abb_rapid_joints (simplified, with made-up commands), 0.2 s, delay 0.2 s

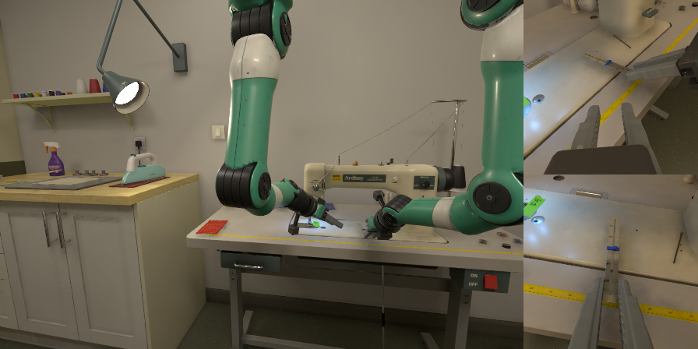R joints -31 -12 88 -31 -28 -141, 354 -59 35, 78 18 -60, 22 -98 0, 15. L joints -6 -24 106 46 -39 -58, 295 55 85, 65 -53 -54, -63 -78 0, 24. Torso joints 337. Base. Camera -492 37 365, 94 32 -15, 32 -95 -2
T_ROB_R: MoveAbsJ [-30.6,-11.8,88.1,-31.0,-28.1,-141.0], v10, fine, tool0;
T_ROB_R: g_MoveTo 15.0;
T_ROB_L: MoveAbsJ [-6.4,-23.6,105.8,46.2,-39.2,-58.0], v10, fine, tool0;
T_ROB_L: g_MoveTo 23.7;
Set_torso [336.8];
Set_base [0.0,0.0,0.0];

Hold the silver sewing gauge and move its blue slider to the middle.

T_ROB_R: MoveAbsJ [-34.0,3.9,70.8,-38.5,-30.7,-130.4], v400, fine, tool0;
T_ROB_R: g_MoveTo 0.0;
T_ROB_L: MoveAbsJ [12.1,-29.7,110.3,55.3,-48.5,-72.8], v400, fine, tool0;
Set_base [0.0,0.1,0.0];
